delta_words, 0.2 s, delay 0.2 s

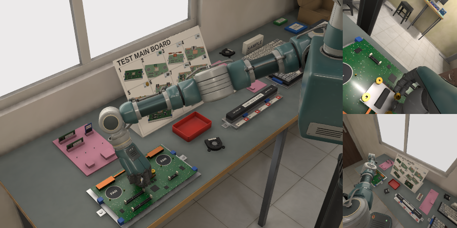R -105 951 857, -7 100 6, 74 9 -66, 17, tips 15 31 124, 24 63 126, 7 63 125, -10 40 66, -21 39 59. Base. Camera 1802, 0 63 78, 100 0 0

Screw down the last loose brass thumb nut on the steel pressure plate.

R left 1 near 1 cw 4 close 8t500504500i500495500m500495500r500500500l500500500 B500500500
